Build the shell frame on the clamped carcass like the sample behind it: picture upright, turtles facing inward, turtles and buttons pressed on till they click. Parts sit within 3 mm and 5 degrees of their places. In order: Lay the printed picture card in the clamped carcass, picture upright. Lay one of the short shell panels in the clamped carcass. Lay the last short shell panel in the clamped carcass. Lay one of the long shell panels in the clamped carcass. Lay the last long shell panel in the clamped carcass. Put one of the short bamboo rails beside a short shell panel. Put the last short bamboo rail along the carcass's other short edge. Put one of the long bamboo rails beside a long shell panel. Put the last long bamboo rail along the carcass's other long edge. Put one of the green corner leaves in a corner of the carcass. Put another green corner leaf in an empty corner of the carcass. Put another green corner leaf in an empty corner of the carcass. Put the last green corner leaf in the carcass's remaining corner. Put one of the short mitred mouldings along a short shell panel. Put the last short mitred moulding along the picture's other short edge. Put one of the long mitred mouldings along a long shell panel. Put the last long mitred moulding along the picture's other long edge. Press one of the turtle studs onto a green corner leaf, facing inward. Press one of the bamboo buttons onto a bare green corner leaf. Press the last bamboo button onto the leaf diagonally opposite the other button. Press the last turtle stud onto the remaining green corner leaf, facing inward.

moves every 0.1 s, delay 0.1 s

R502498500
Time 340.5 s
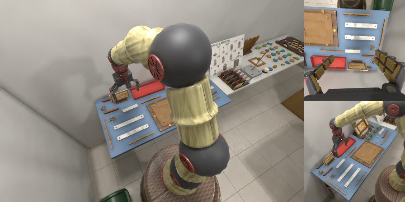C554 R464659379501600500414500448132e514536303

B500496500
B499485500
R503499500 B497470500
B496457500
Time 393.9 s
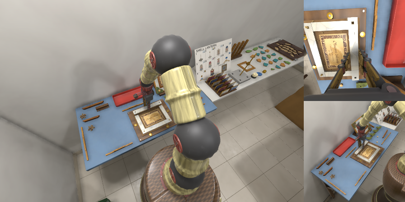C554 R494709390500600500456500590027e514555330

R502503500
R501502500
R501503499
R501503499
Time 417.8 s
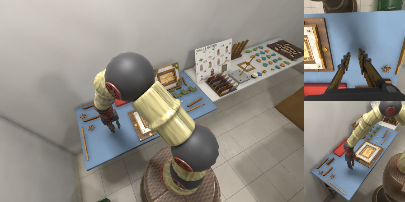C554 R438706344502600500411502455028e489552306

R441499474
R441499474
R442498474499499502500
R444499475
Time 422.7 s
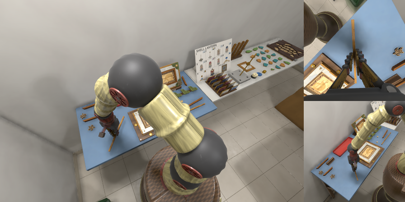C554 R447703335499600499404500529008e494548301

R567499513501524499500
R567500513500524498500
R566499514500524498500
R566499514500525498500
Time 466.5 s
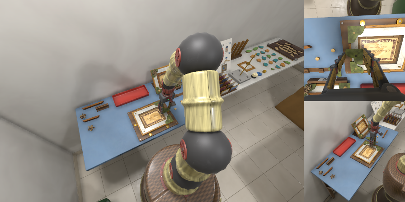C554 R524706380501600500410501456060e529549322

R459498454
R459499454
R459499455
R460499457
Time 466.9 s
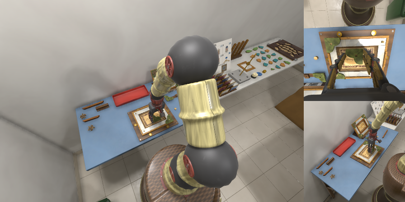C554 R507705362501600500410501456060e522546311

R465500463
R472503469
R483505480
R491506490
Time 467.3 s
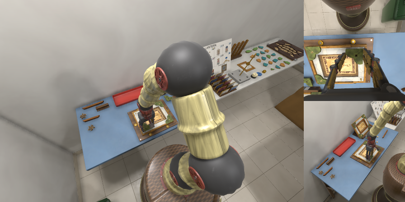C554 R493706347501600500410501456060e517544304

R497504498500500501500
R500502500
R501500500
hold
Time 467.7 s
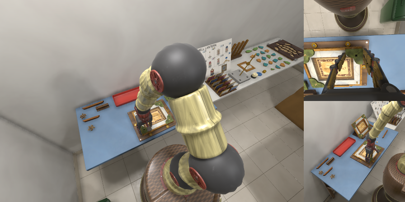C554 R490708344500600500410500456060e515545305

hold
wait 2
R502499501
R503500501
hold
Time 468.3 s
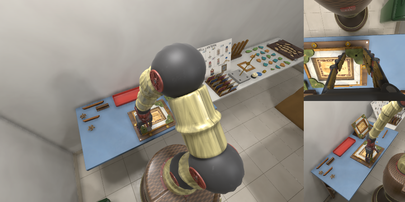C554 R490709344500600500410500456060e514546305

hold
hold
R500501499
R499503499
R499504499
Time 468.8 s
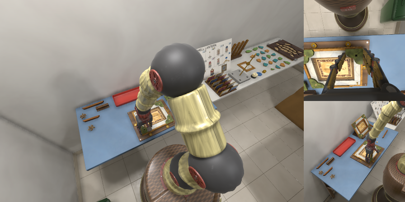C554 R490710344500600500410500456060e514546306

R500504499
R501503498
R501503499
R501502499
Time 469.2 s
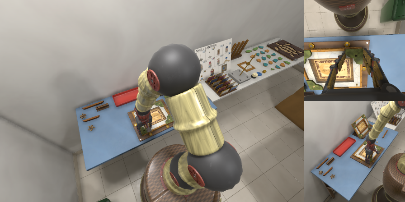C554 R490712344500600500410500456060e513547307

R501503500
R501503500
R501504500
hold
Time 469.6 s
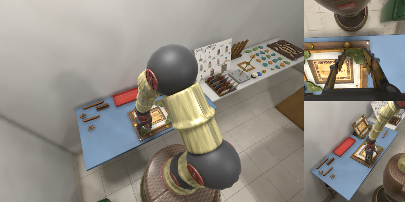C554 R490713344501600500410500456060e512548308

hold
R501500500500500501510
hold
hold
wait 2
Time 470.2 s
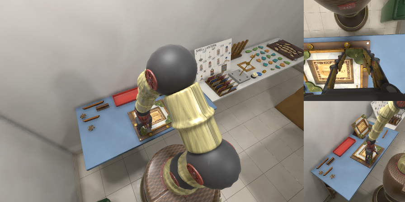C554 R490713344501600500410501456060e512548309

hold
hold
hold
hold
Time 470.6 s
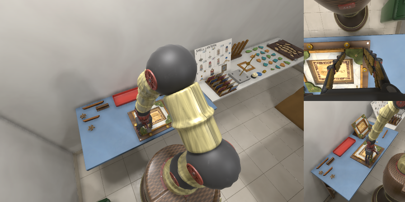C554 R490714344500600500410500456070e512549309

hold
R501494499
R502490501
R507485507
R513483516
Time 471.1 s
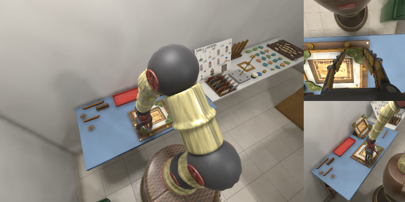C554 R490712344500600500410500456070e513547307

R521484529
R527488541
R532493548
R534497550
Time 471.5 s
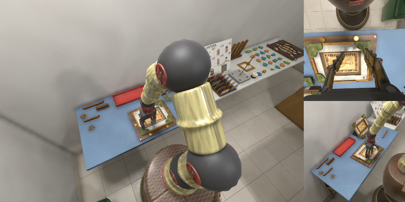C554 R497706356499600500410499456070e518546309

R535499551
R535499551
R535499550
R534499551
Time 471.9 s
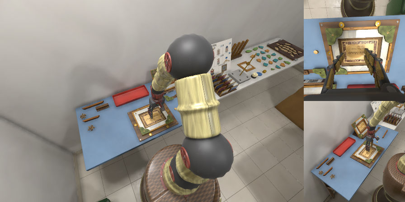C554 R511706376499600499410499456070e524549320

R534499551
R534499550
R534499550
R533499549
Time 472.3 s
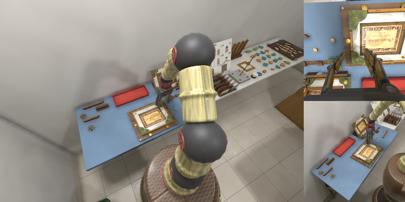C554 R525706397499600499410499456070e530555332

R529502543
R523506534
R514509521
R506510511501500499500
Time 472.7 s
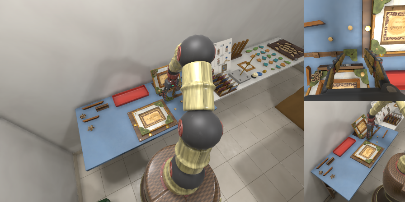C554 R536708415499600499410499456070e535562343

R501508502
R500506499
hold
hold
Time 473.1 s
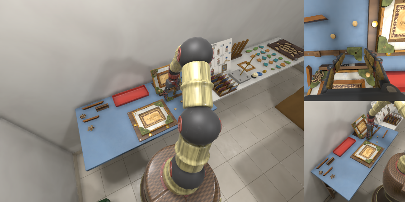C554 R538712418500600499410500456070e536565346

R499498499
hold
hold
hold
R499498498
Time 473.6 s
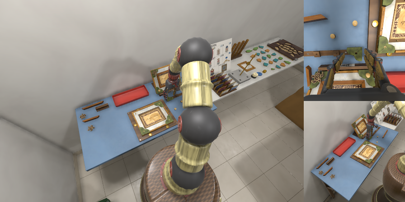C554 R538712418500600499410500456070e536566346

R499498497
hold
R499498498
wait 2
R500502499
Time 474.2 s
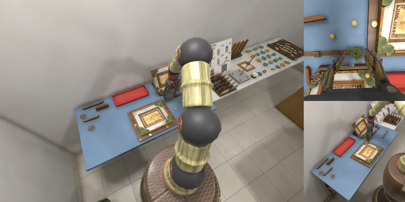C554 R538712417500600499410500456070e536565346

R500507500
R500511500
R500511500
R500509499
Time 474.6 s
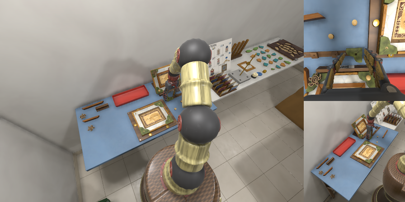C554 R538716418500600499410500456070e536567348

R500506498
R500501498500500500500
hold
hold
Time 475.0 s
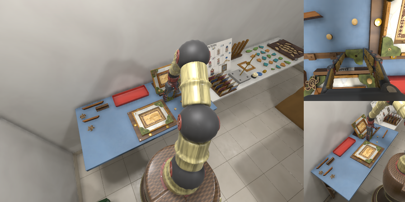C554 R538718417500600499410500456070e536569349

R499498499500500500460
R499498499500500500460
R499499499500500500460
hold
R500498499500500500460
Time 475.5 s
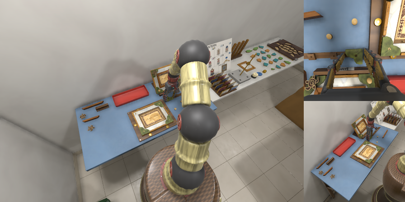C554 R538718418500600499410499456066e536569349

R500498499500500500490
R500498499501500500490
R500498498501500500490
hold
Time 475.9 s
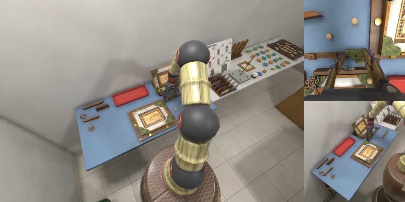C554 R538718418500600499410499456060e536569349

hold
hold
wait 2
R500494499
R500490499
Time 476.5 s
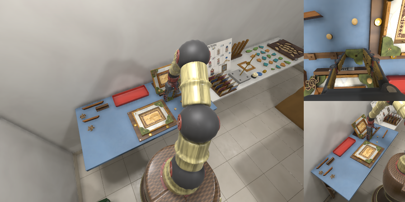C554 R538718418500600499410500456060e536569349

R499484499
R498480497500501500500
R491477494500506500500
R482478488499512500500
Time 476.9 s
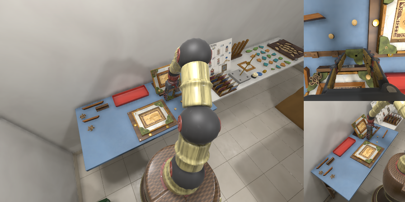C554 R538713417500600500410500457060e536566346

R469483479499520500500
R458487473500528500500
R450493468500533500500
R447496466500535500500
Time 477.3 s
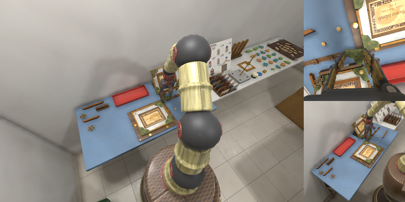C554 R526706410500600499402500483060e530559339

R446499466499536500500
R446499466499536501500
R447499467500536501500
R447498466500536501500
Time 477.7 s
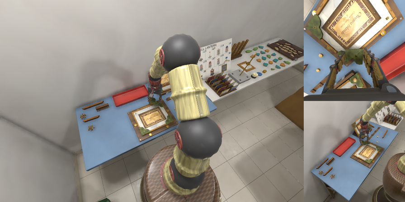C554 R505706397501600499406502533060e520556332

R447498466500535501500
R448499467500534501500
R455501471500531501500
R464503477499525502500
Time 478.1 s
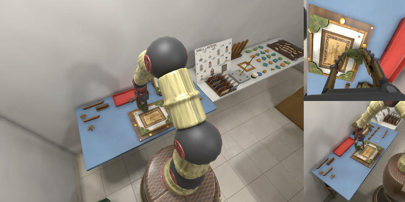C554 R483705384502600500433501575060e509554325

R477505485499516502500
R489506493499508501500
R497505498500504501500
R500502500
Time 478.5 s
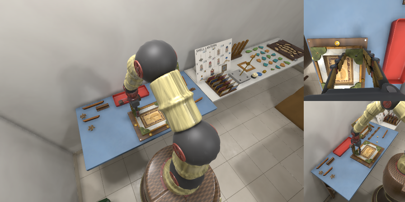C554 R472708377501600499455501589060e504555323

R501500500
hold
hold
hold
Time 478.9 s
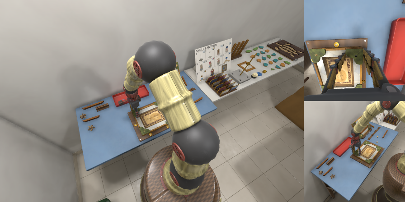C554 R472709377500600500456500590060e504555324

hold
R503498501
hold
hold
hold
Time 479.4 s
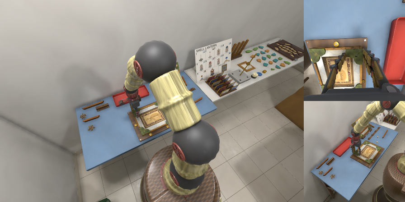C554 R472709378500600500456501590060e504555324

R500501499
R499504499
R499505499
R500504499
R501503499
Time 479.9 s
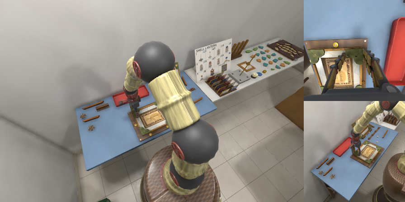C554 R471710378500600500456501590060e503556325

R501503499
R501503499
R501503499
R501502499
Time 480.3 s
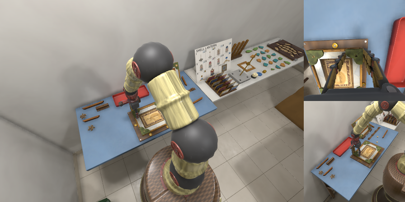C554 R471712377500600500456501590060e502557326

R501503500
hold
hold
R502501499
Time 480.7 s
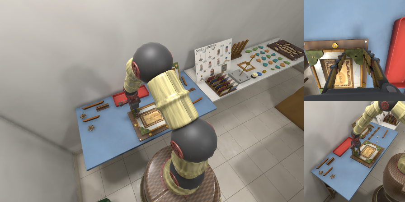C554 R471713378500600500456500590060e502558327

R502500499
hold
R503499499
hold
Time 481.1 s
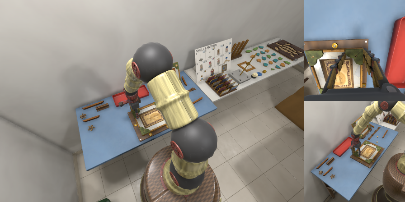C554 R471713377500600499456501590060e502558326

hold
R502497500
R501497501
hold
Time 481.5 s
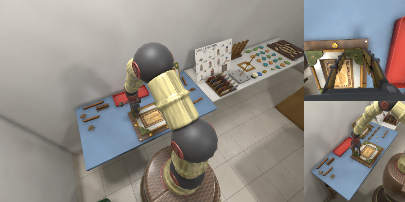C554 R472713377500600500456500590060e503557326

hold
R500499500
hold
R500498499
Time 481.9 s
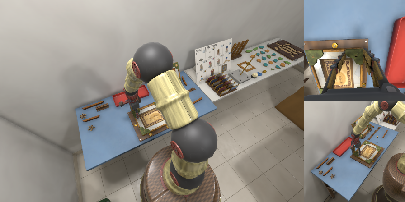C554 R471713378500600499456501590060e502557326

hold
R501498499
hold
R502499498
hold
R502499499
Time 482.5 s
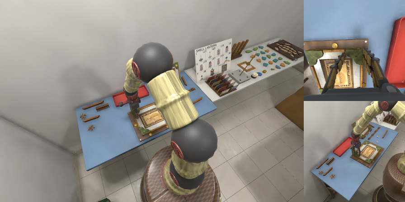C554 R471713377500600500456500590060e502557325

hold
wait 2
R501500500
R501501500
R501501500
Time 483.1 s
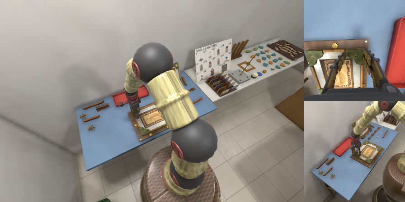C554 R471713377500600500456500590060e502557326

hold
hold
R501499500500500500510
hold
hold
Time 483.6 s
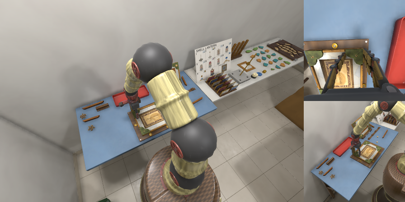C554 R471714377501600499456501590060e502558326

hold
hold
hold
hold
hold
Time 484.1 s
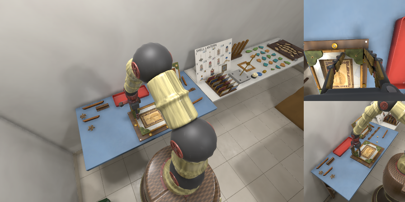C554 R471714377501600499456501590070e502558326

R501495499
R500490499
R493485499
R483483498500500500460
R467484497
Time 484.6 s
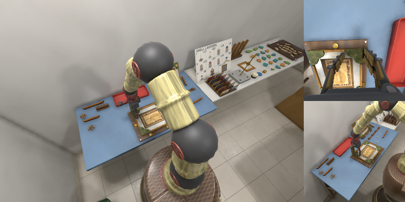C554 R470711377500600499456501590070e502556324

R454487496500501500500
R447493496
R444497495
R444498495500501501500
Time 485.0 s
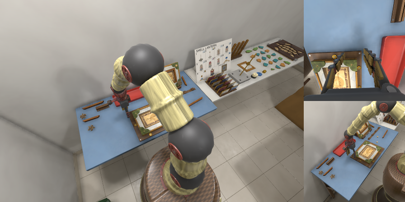C554 R453706376501600500457501590063e495557323

R444498495
R444498495500501501500
R444499495500501501500
R444498495500502501500
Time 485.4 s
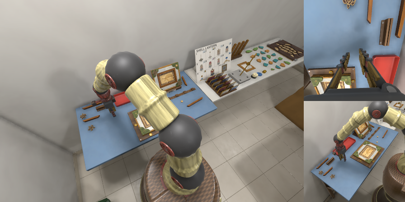C554 R429706374502600500458501591030e483563322

R444498495
R444498495
R446499495500501501500
R453502496
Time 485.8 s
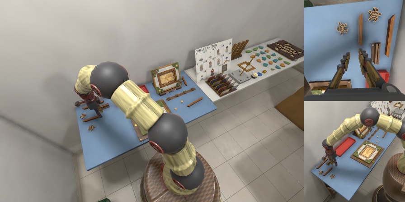C554 R406706373502600500460501592030e470571322

R462505497
R477509498
R489510499
R498509499
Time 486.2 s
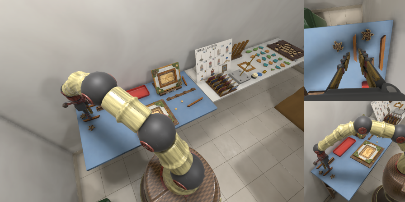C554 R389709371502600500461501592030e461580322

R501505500
R502502500
hold
hold
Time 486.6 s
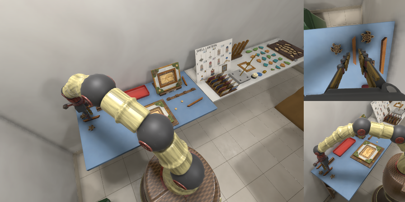C554 R388712371501600500461501592030e460582323

R500502499
R498507498500501500500
R499511498
R500512499
